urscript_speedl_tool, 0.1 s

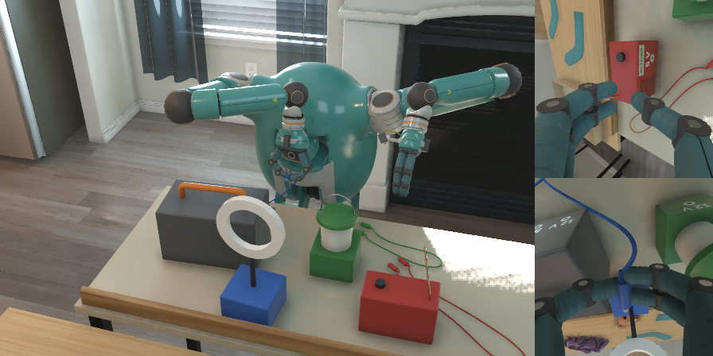R 33 975 1438, -8 95 -29, 91 -5 -41, 5, tips 0 -13 128, 12 8 129, -12 12 130. L 302 898 1271, -24 77 -59, 30 64 71, 13, tips 0 16 146, 12 -15 146, -12 -15 146. Base. Camera 2019, -2 56 83, 100 3 0

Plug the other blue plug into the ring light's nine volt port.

speedl(in_tool([0.000, 0.000, 0.000, 0.00, 0.00, 0.00]), a=5) # right
rq_move(255) # right
set_thumb([0.000, 0.000, 0.000]) # right
set_index([0.000, 0.000, 0.000]) # right
set_middle([0.000, 0.000, 0.000]) # right
speedl(in_tool([0.000, 0.000, 0.000, 0.00, 0.00, 0.00]), a=5) # left
rq_move(227) # left
set_thumb([0.000, 0.000, 0.000]) # left
set_index([0.000, 0.000, 0.000]) # left
set_middle([0.000, 0.000, 0.000]) # left
set_base([-0.004, 0.133, 0.00])
